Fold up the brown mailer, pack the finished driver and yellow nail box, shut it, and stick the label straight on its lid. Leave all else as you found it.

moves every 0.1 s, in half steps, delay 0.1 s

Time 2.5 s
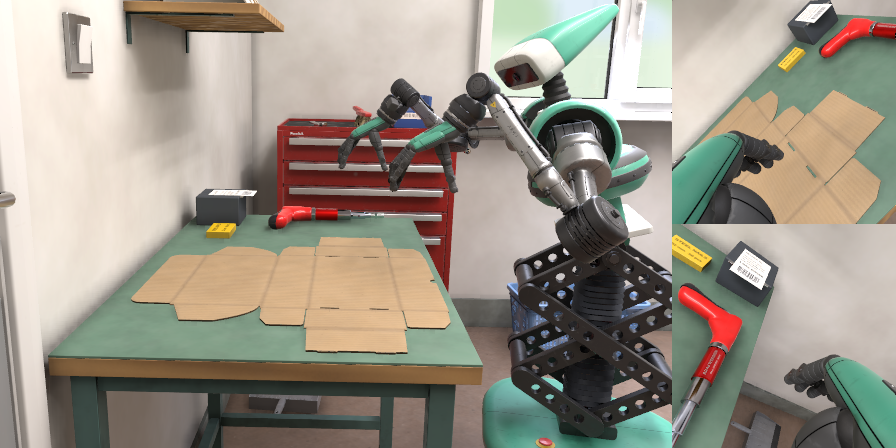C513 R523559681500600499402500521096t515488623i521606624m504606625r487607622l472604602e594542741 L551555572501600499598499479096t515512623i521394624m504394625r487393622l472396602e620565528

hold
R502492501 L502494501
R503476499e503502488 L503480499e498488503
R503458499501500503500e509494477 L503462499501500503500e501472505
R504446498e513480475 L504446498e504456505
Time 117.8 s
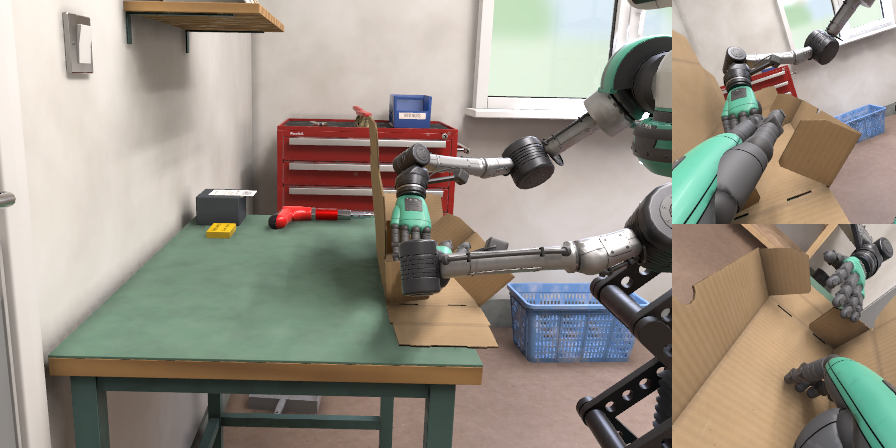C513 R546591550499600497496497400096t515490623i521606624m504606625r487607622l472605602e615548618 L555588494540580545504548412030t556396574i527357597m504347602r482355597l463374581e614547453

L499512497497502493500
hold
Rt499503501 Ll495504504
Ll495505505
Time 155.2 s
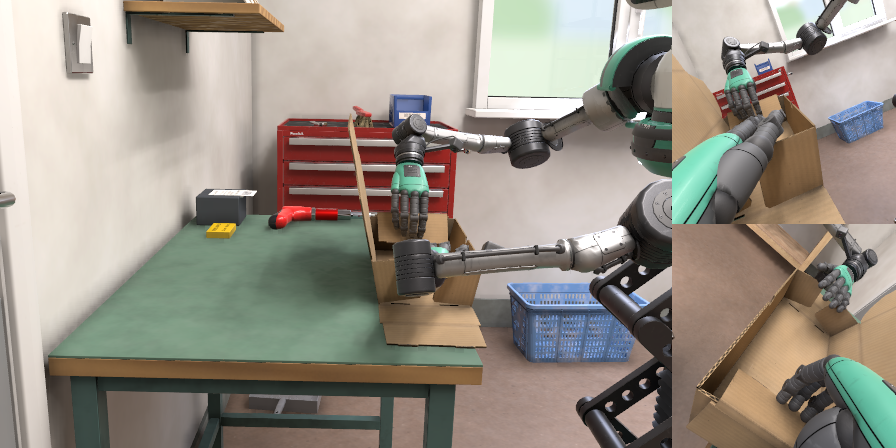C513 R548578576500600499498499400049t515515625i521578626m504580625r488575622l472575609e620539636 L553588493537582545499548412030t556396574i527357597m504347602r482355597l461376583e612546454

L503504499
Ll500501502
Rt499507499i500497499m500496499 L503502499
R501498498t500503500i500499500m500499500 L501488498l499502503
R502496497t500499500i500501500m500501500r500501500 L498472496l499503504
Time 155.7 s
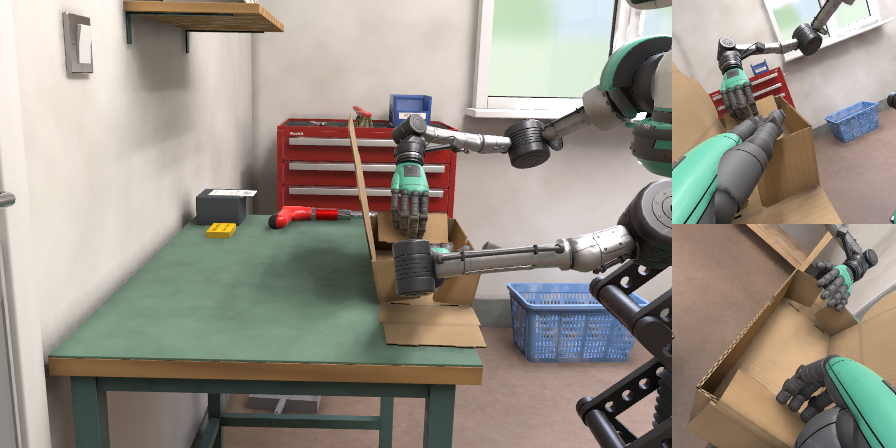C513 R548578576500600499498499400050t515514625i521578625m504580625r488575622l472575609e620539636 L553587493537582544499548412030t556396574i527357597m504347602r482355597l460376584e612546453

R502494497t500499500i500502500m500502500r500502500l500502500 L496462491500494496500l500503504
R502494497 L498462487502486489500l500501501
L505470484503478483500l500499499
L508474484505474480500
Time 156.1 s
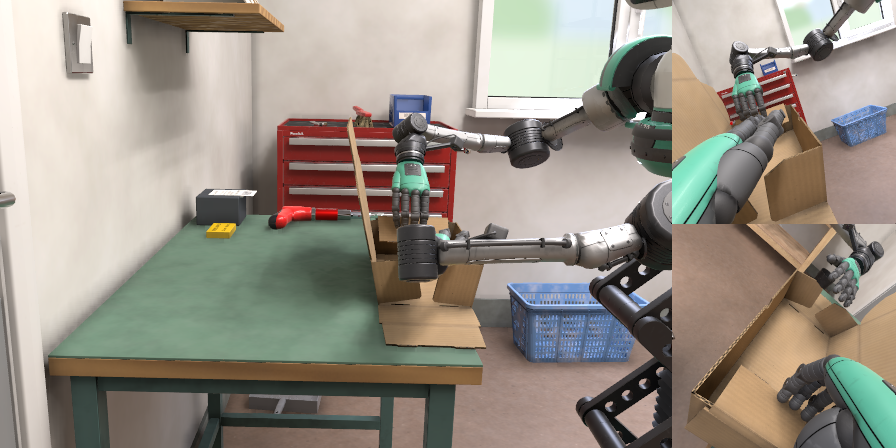C513 R548577575500600500498500400054t515512625i521581625m504582625r488577622l472576609e619538636 L553580491538579548510548413030t556396574i527357597m504347602r482355597l460378586e615546450

L509476482505470477500e538510464
L507476481505470477500
L509476482506470478500
L509476482506470478500
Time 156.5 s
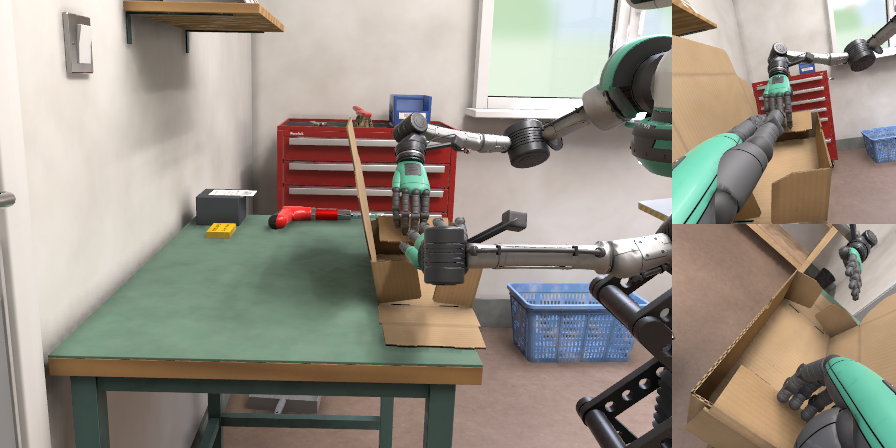C513 R548577575500600500498500400054t515512625i521581625m504582625r488577622l472577609e619538636 L555575487539571559536547419030t556396574i527357597m504347602r482355597l460377585e624548443

L509476482505470477500
L508476484505470477500
L506480487506470478500
Rt500502500 L502484492505470480500
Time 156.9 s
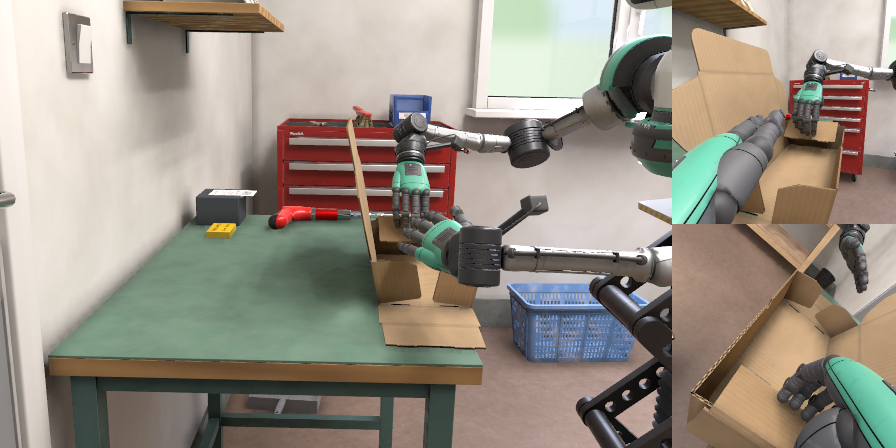C513 R548577575500600500498500400054t515512625i521581625m504582625r488577622l472577609e619538636 L556570484536563569559542431030t556396574i527357597m504347602r482355597l460377585e633550437

Rm500501501 L500488496504470479500
L498488499505470477500
L498488499506470478500
L501488498506470478500e544494478
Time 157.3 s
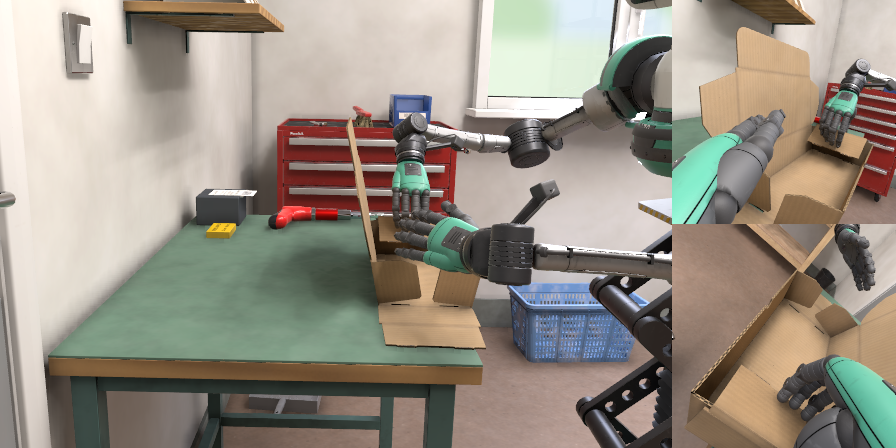C513 R548577575500600500498500400054t515512625i521581625m504583626r488577622l472577609e619538636 L555567484529555578578533448030t556396574i527357597m504347602r482355597l460377585e642550433

L501490498506470478500
Rm500499499 L499488497504470479500
L499488497504470479500
L501486498504470479500
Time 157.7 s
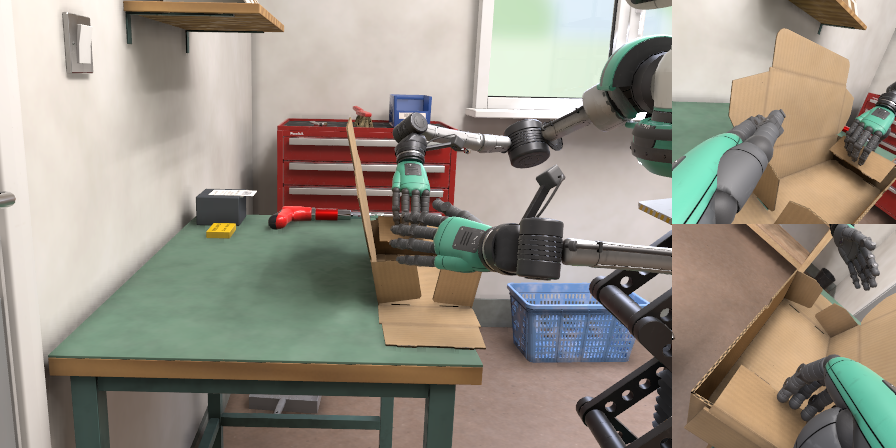C513 R548577575500600500498500400054t515512625i521581625m504582625r488577622l472577609e619538636 L555564484519549585592521467030t556396574i527357597m504347602r482355597l460377585e650548429

L501488498506470478500
L500488500506470478500
Rt501502499 L498488499505470477500
L500488500504472479500
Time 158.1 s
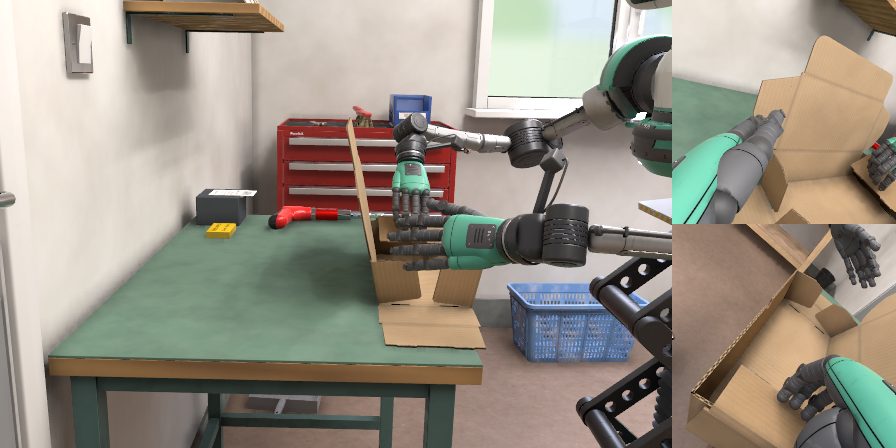C513 R548577575500600500498500400054t515512625i521581625m504582625r488577622l472577609e619538636 L554561484508544590599506489030t556396574i527357597m504347602r482355597l460377585e657544424

L502492501503480488500
Rt500502500i500500501m500499500
hold
hold
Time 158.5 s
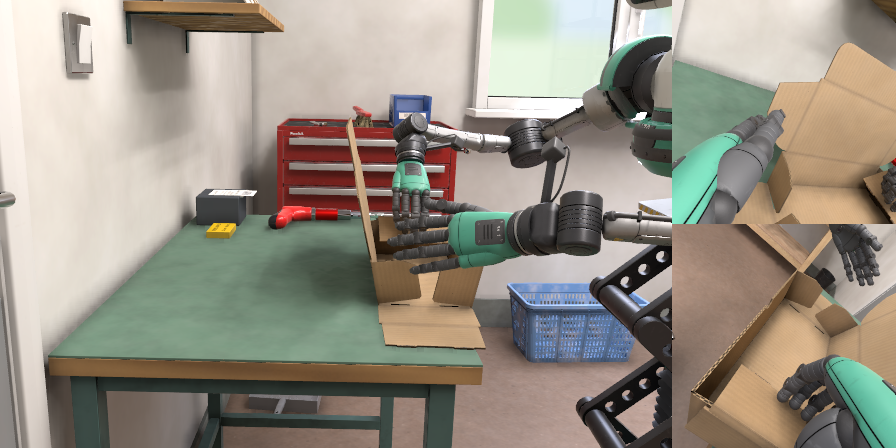C513 R548577575500600500498500400054t516512624i521581626m504582625r488577622l472577609e619538636 L554560484502542591600500498030t556396574i527357597m504347602r482355597l460377585e660541422

Ri500499500 Lt502501501i499501501m500501500l500499498
Lt517516510i496508509m500519515r500507507l500499499
Lt522544528i492518516m500566522r502542523l502516513
Rt500502501 Lt503573543i491527521m501599493r506587509l510559518
Lt461589541i492526516m502584456r507593465l517581490
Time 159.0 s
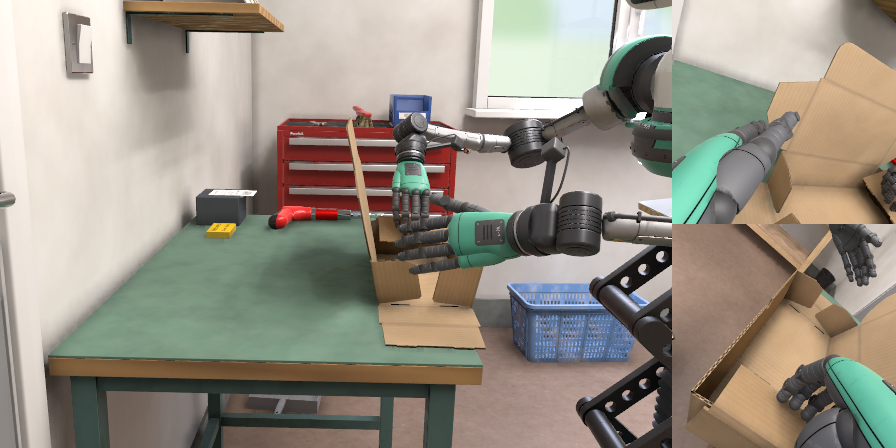C513 R548577575500600500498500400053t516512624i521581626m504581625r488577622l472577609e619538636 L554560484502542591600500497027t576423592i521369610m504393625r483382616l461386594e660541422

Lt441575523i496521511m503541452r505558447l515562461
Rt499502500i500499499 Lt457542506l512524460
Lt481520497i500503501m500501493r501501487l505503483
Lt490508497l502500494
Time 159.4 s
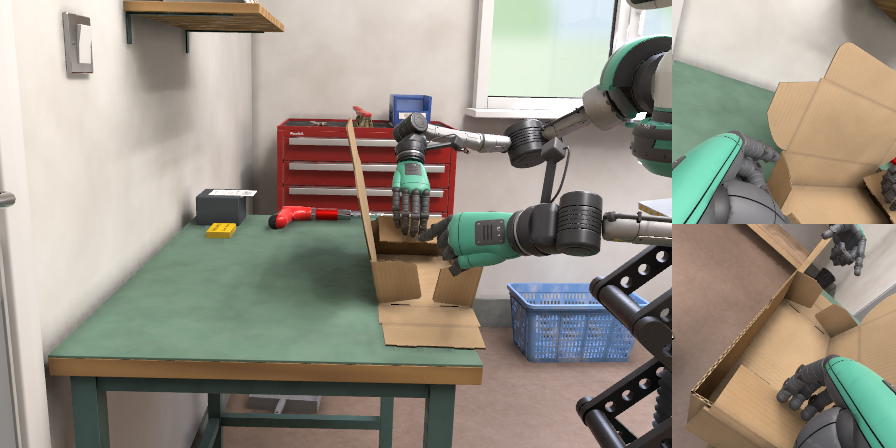C513 R549577575500600500498500400053t516513625i521580625m504581625r488577622l472577609e619538636 L554560484502542591600500497067t523507625i515394624m506456576r490460568l478461563e660541422

Rm500501500 L489508514507500500500t493497500i500504501r500500499l501500497
L472524546521502504500i500507502
L458536573531502507500
L460538581531502507500i500503501
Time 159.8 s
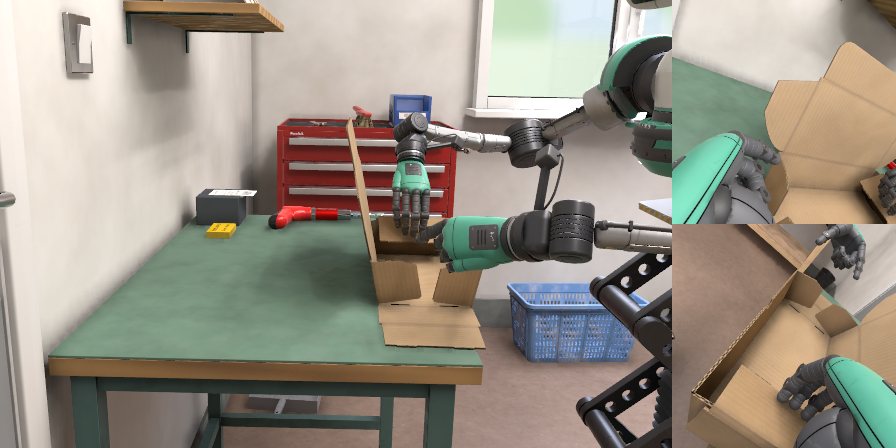C513 R549577575500600500498500400053t515513625i521580625m504582625r488577622l472577609e619538636 L551563490503533594600502496064t515506624i515400625m506456575r490460566l479461560e655551430

Rt500502499i500500501m500499500 L470534573526502507500
Rm500498500 L482530561520500505500e479544558
L490528543512500503500
L495528520
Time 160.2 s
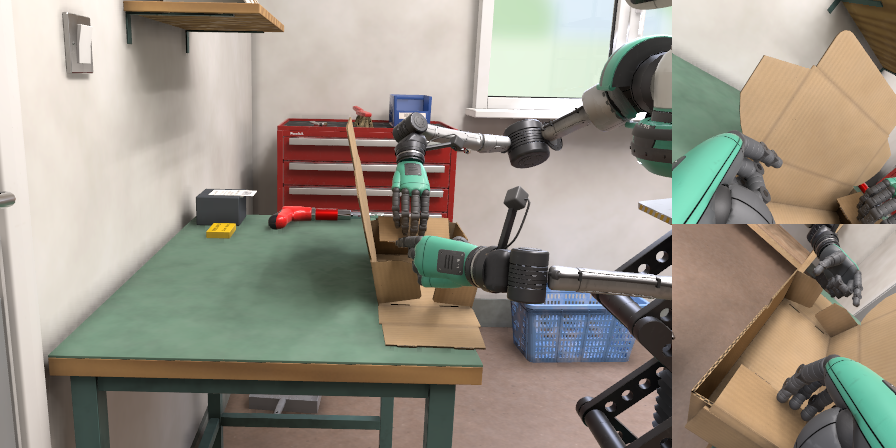C513 R548577575500600500498500400053t515513624i521580626m504581625r488577622l472577609e619538636 L545570505503517599600507496062t515505624i515401626m506456575r490460566l479461560e650561442

L499528506
L500524500
Rm500499500 L501518498
Lt496500500
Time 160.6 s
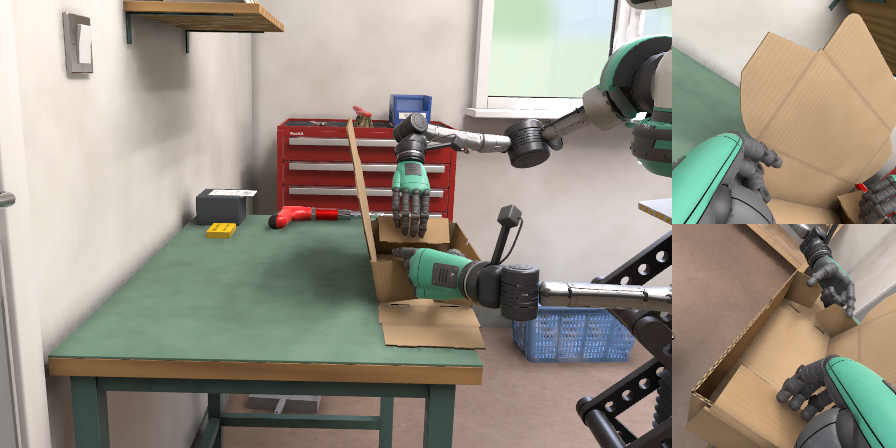C513 R549577575500600500498500400053t515513624i521580626m504581625r488577622l472577609e619538636 L545574506503516599600507496062t520505625i515401626m506456575r490460566l479461560e650562445

Rt500501500i500501499 Lt493500500
Lt491501499
Rt500501501 L502506501501500503500t490501499
Lt489501499
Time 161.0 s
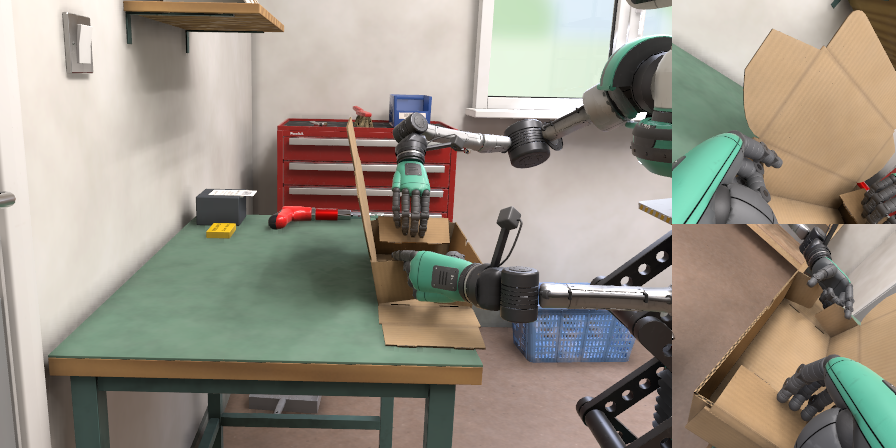C513 R549577575500600500498500400053t515512624i521581625m504580625r488577622l472577609e619538636 L545574506503516599600507496060t521504625i515401626m506456575r490460566l479461560e649562445

Ri500500501m500499501 Lt488502499
L502508501502498501500t487502499
L501508503507500500500t487502498
Ri500499500 L501508505511500497500t487502498
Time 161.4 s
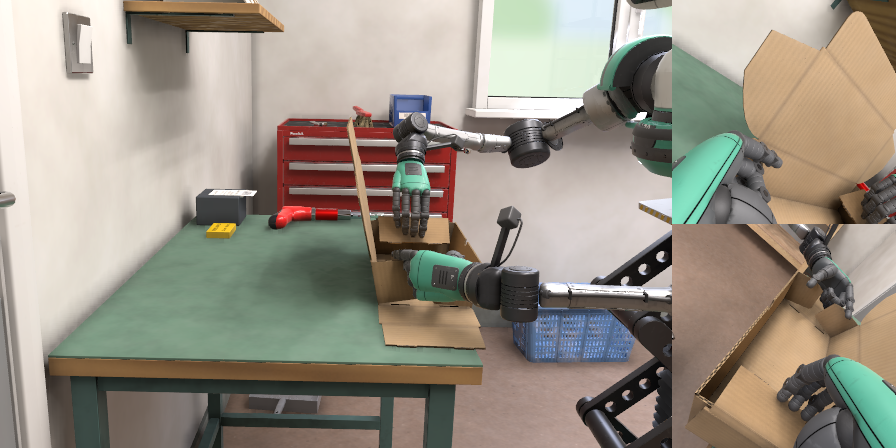C513 R549577575500600500498500400053t515512625i521581626m504580626r488577622l472577609e619538636 L545574506503514599600506496061t518504625i515401626m506456575r490460566l479461560e649562445

L502508508512500496500
L502508508512500496500t488503498
Rt501501499m500499499 L503508507513500498500
L503508507510500499500
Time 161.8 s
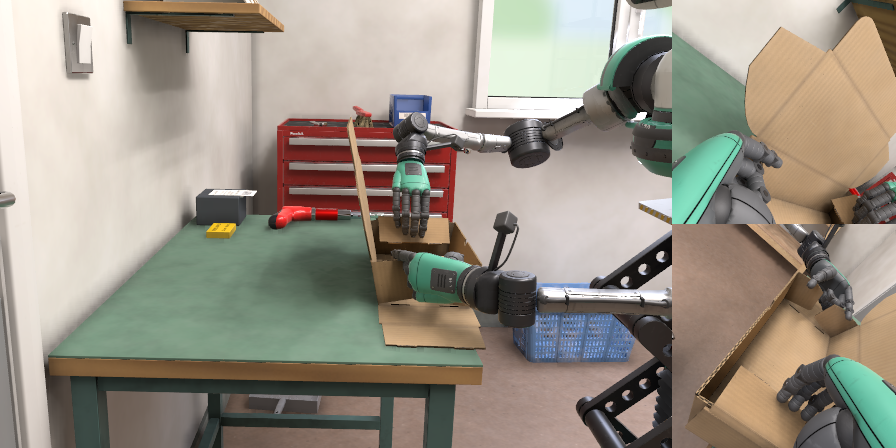C513 R549577575500600500498500400053t515513625i521580626m504580626r488577622l472577609e619538636 L544574508504506600600502496061t515505625i515401626m506456575r490460566l479461560e649564447

hold
hold
Lt490502498
hold
L502510501503500499500
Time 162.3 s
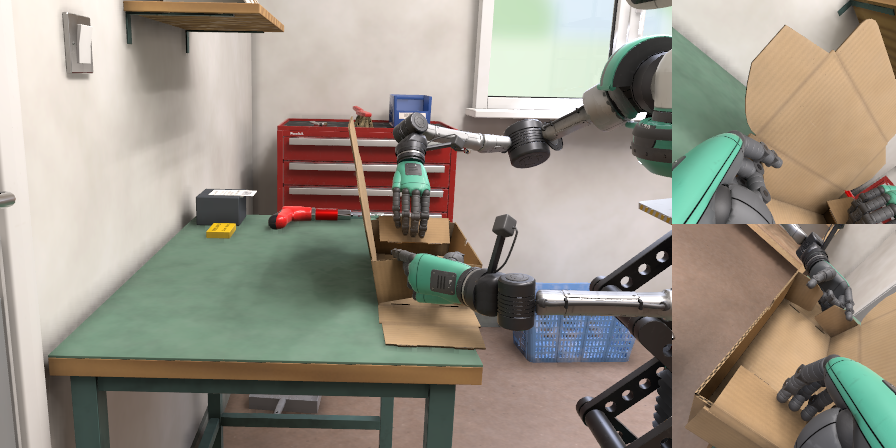C513 R549577575500600500498500400053t516512624i521580626m504580625r488577622l472577609e619538636 L545573508504505600600502496061t514505624i515401626m506456575r490460566l479461560e649564448

L500512500502500497500t490503498
L498512499501500494500
L499512497501498491500
L499512497500498493500t491502498i499500499
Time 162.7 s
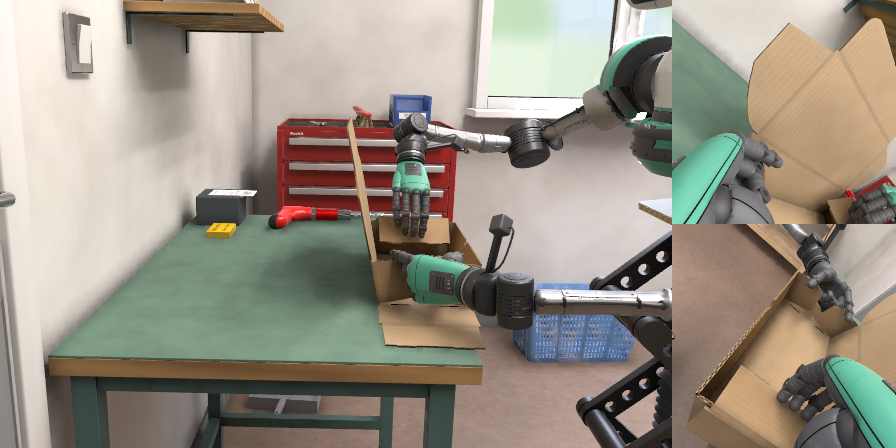C513 R549577575500600500498500400053t516512624i521581626m504580625r488577622l472577609e619538636 L544574508504504600600497496063t513507624i517402626m506456575r490460566l479461560e649563447

Rt500502501
L500512500501500498500t494500499i497498499
Rm501500501
Lt496500500i496497499
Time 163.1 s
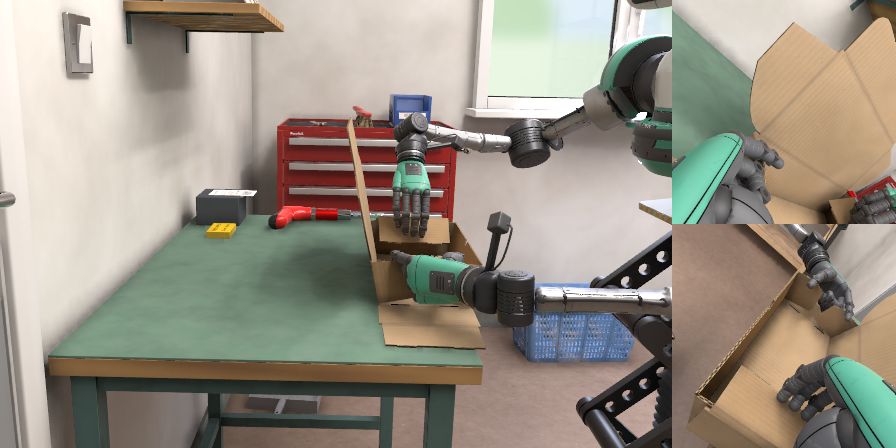C513 R549577575500600500498500400052t516513625i521580626m504580625r488577622l472577609e619538636 L544574508504504600600495496062t512507623i517403626m506456575r490460566l479461560e648563446

Rt500501500 Lt496500500i496497499
Lt496499500i495497499
Lt496499500m501500500
Rt500501499m499500499 Lt500495500i498503499
